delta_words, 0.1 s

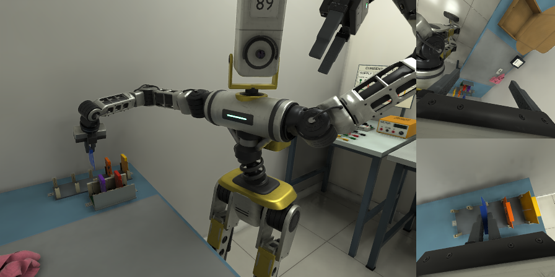R -488 395 968, -29 88 38, 81 2 58, 11. L 215 13 494, -38 92 -7, -51 -27 -82, 110. Base. Camera 561, 0 33 94, 100 -1 0

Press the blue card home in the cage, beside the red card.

R right 32 up 28 near 14 tipaway 0 close 11 L right 0 B500500500
